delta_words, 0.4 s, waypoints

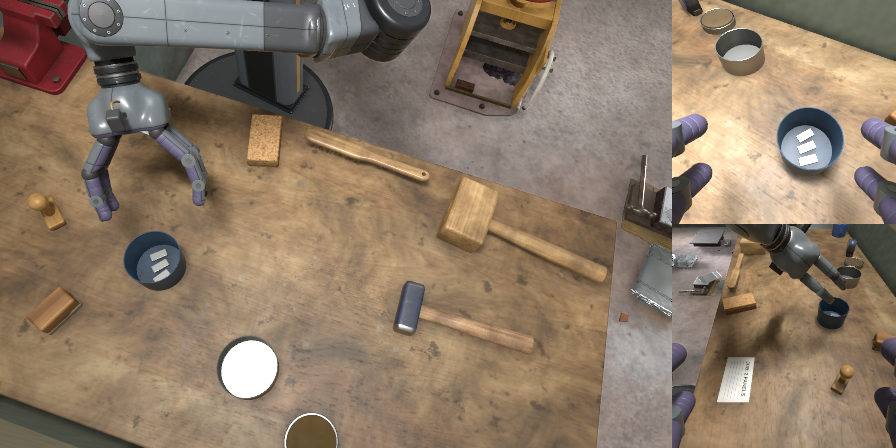R -555 562 552, 77 56 -30, -35 -3 -94, 151, tips 22 -87 176, 22 87 176, -22 87 176, -22 -87 176. L -243 699 332, 16 71 -68, -98 4 -20, 123, tips 22 71 176, 22 -71 177, -22 -71 177, -22 71 177. Camera 1739, 6 92 39, 100 -7 0

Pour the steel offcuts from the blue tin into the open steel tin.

R right 0 tipaway 0 L left 46 down 44 away 2 tipnear 10 ccw 5 tipright 1 open 3t500502500i500498500m500498500r500502500
